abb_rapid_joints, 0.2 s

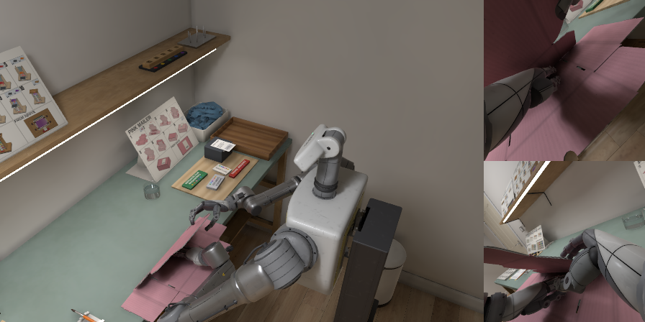R joints 17 53 -52 111 48 3 66, 558 -119 940, 1 94 -35, 98 6 19, 49, tips 13 18 134, 25 83 135, 6 84 135, -11 84 131. L joints 40 28 -87 105 -4 -71 87, 517 -16 798, 10 -3 -99, -96 26 -10, 38, tips 31 -107 99, 29 -155 105, 4 -167 109, -19 -157 105. Torso joints 813. Base. Camera -159 971 2171, 36 -73 -58, -89 -46 2
T_ROB_R: MoveAbsJ [17.0,52.8,-52.2,110.8,47.7,2.8,65.8], vmax, fine, tool0;
T_ROB_R: g_MoveTo 49.4;
T_ROB_R: Set_thumb [13.2,17.8,133.9];
T_ROB_R: Set_index [24.6,83.3,135.4];
T_ROB_R: Set_middle [6.4,83.6,135.0];
T_ROB_R: Set_ring [-11.5,84.2,130.9];
T_ROB_L: MoveAbsJ [39.8,27.8,-86.9,104.8,-3.8,-71.0,87.3], vmax, fine, tool0;
T_ROB_L: g_MoveTo 38.0;
T_ROB_L: Set_thumb [31.0,-106.5,98.6];
T_ROB_L: Set_index [28.7,-155.0,104.8];
T_ROB_L: Set_middle [4.2,-166.6,109.0];
T_ROB_L: Set_ring [-19.2,-156.7,105.2];
Set_torso [813.3];
Set_base [0.0,0.0,0.0];

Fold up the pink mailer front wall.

T_ROB_R: MoveAbsJ [18.2,54.4,-59.2,108.1,45.3,13.5,62.1], vmax, fine, tool0;
T_ROB_R: g_MoveTo 49.1;
T_ROB_R: Set_thumb [13.4,17.8,133.9];
T_ROB_R: Set_index [24.6,83.4,135.4];
T_ROB_R: Set_middle [6.4,83.4,135.3];
T_ROB_R: Set_ring [-11.5,81.6,130.5];
T_ROB_L: MoveAbsJ [40.1,27.6,-87.0,104.4,-1.7,-71.0,86.6], vmax, fine, tool0;
T_ROB_L: g_MoveTo 41.2;
T_ROB_L: Set_thumb [29.1,-99.8,106.9];
T_ROB_L: Set_index [28.8,-154.9,104.9];
T_ROB_L: Set_middle [6.2,-158.7,117.9];
T_ROB_L: Set_ring [-18.5,-156.3,105.2];
